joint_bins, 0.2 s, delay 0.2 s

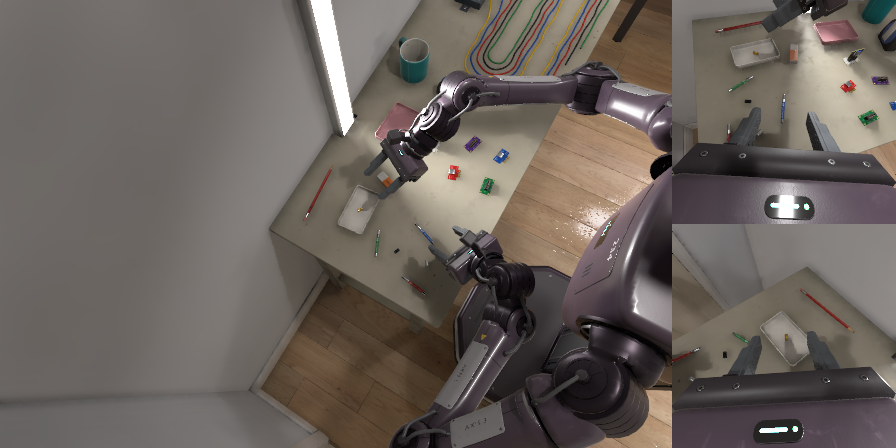R joints 43 31 -43 94 -57 -20 -124, 581 1 119, 39 66 -65, 86 -51 0, 60. L joints 48 50 -104 142 42 -74 -139, 376 47 116, 70 -25 -67, -34 -94 0, 60. Torso joints 728. Camera 308 355 1145, 28 -20 -94, -84 -53 -14

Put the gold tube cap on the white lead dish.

done
